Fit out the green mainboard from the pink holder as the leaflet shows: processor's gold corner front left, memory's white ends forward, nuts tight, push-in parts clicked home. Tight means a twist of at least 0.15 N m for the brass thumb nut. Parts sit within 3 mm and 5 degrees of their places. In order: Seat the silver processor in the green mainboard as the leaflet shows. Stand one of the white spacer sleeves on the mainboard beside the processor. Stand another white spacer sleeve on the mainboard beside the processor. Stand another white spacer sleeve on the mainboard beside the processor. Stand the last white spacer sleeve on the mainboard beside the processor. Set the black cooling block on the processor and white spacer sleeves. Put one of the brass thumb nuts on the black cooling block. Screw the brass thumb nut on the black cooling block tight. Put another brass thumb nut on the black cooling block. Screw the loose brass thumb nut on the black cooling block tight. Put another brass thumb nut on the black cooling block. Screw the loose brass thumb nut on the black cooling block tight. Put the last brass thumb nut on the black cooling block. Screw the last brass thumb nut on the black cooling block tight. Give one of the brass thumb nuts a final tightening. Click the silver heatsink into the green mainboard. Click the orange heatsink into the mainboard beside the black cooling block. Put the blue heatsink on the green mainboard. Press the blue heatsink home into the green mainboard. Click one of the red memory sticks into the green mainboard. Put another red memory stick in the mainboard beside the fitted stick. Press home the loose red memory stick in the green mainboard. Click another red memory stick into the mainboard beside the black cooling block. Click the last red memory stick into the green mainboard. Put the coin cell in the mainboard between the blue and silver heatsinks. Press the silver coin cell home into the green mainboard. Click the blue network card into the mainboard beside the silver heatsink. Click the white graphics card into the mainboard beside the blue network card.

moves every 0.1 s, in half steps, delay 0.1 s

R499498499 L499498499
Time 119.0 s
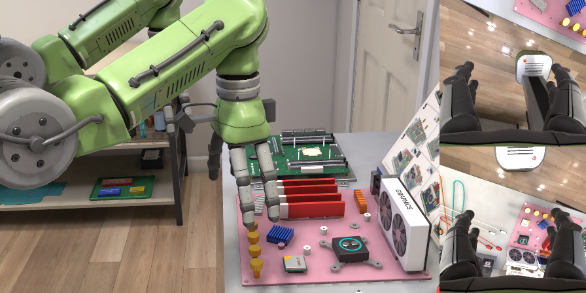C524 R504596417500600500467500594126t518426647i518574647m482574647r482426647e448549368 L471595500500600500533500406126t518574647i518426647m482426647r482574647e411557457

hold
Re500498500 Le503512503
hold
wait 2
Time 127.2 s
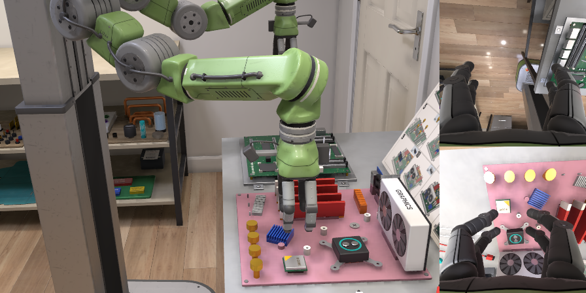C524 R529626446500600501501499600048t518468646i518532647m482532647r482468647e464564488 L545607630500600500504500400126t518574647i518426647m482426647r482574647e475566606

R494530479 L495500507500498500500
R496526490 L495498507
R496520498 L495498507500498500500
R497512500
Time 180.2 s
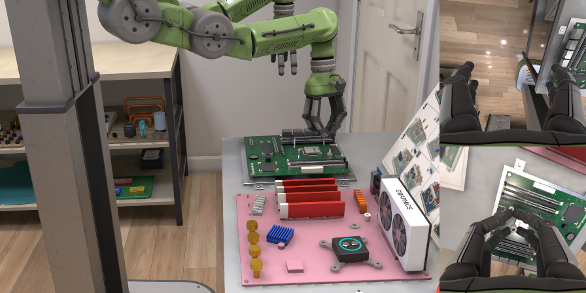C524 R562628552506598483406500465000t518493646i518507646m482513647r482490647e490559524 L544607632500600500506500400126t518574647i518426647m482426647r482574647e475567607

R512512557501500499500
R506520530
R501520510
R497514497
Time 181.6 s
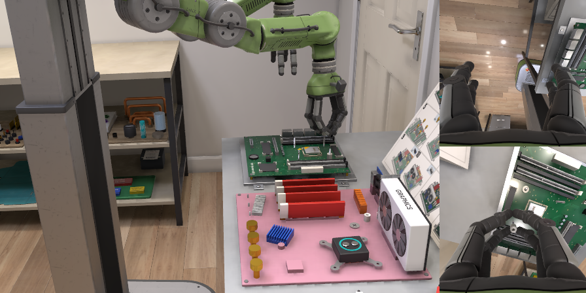C524 R565632562506598484406500465000t518493646i518507646m482513647r482490647e496555532 L544607632500600500506500400126t518574647i518426647m482426647r482574647e475567607

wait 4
R497506500
R497514500
R497524500
R497530497
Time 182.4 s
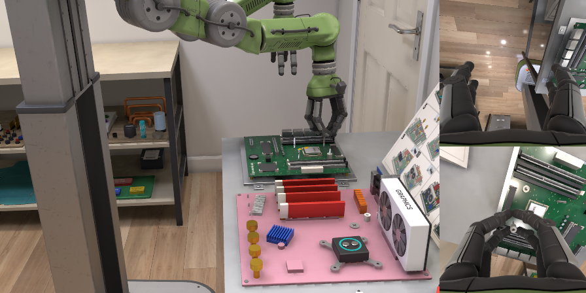C524 R565634562506598484406500465000t518493646i518507646m482513647r482490647e497555532 L544607632500600500506500400126t518574647i518426647m482426647r482574647e475567607

R497530497
R499524499
R497514497
hold
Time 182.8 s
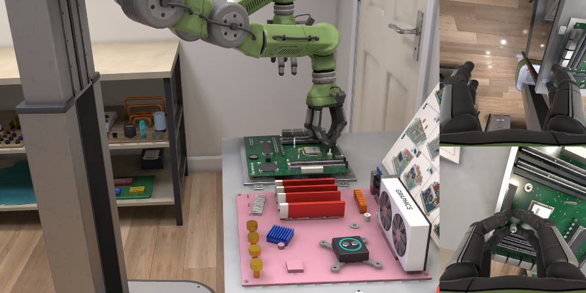C524 R565640562506598484406500465000t518493646i518507646m482513647r482490647e498556533 L544607632500600500506500400126t518574647i518426647m482426647r482574647e475567607

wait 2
Rm500494498
Rt500499499i500500499m500497498r500503498
Rt500494500i500506500m500501499r500498499
Rt500490501i500510501m500504500r500494500
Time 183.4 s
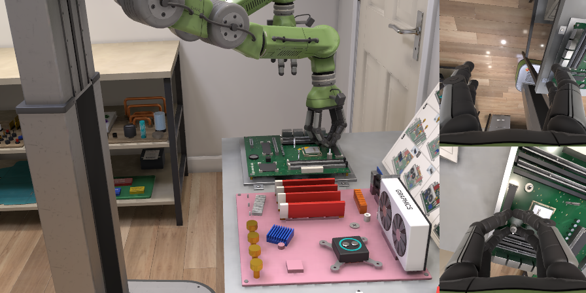C524 R565641562506598484406500465000t518493646i518507646m482513647r482489647e498556533 L544607632500600500506500400126t518574647i518426647m482426647r482574647e475567607

Rm500504500r500494500
hold
hold
hold
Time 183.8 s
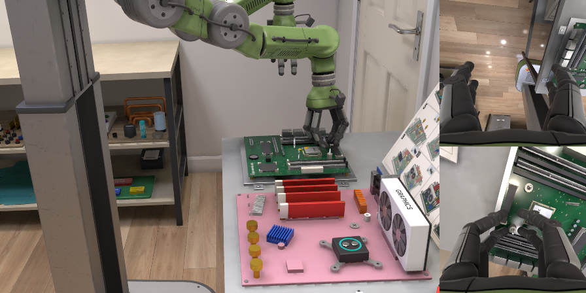C524 R565641562506598484406500465017t518483647i518516647m482517646r482484646e498556533 L544607632500600500506500400126t518574647i518426647m482426647r482574647e475567607

hold
Rr500498501
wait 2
R499480496t500499500i500501500m500501500r500496501
R499464487500504500500
R498456459501524501500r500498500
R496464428503546503500r500501500
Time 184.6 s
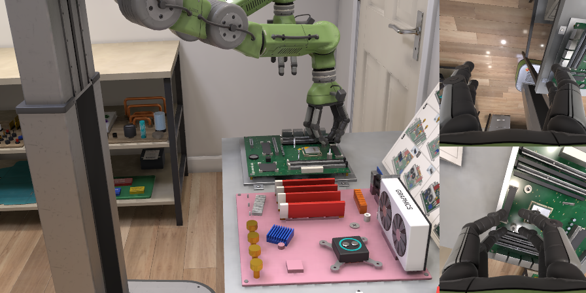C524 R565637561506598484406501466019t518482647i518517647m482518646r482481647e497556532 L544607632500600500506500400126t518574647i518426647m482426647r482574647e475567607

R498474407504566502500r500501499
R497486399504576502500
R496494404503580500500
R494496411503580500500
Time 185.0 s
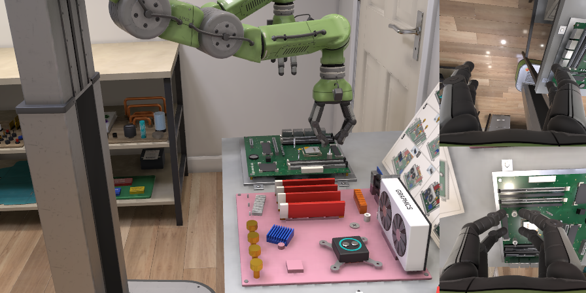C524 R564632542498599487401500514020t518482647i518518647m482518646r482482646e494560520 L544607632500600500506500400126t518574647i518426647m482426647r482574647e475567607

R495496418504580499500
R495496421504580499500
R495498423503580497500
R495498426503580497500
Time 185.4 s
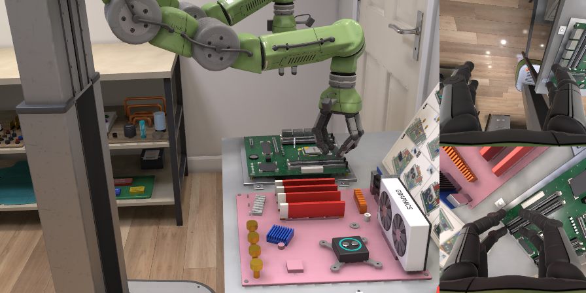C524 R563631528493599492420500560020t518482647i518518647m482518646r482482646e493563513 L544607632500600500506500400126t518574647i518426647m482426647r482574647e475567607

R497496429502580496500
R500496429500580497500
R502496428500578497500
R502498428502578496500
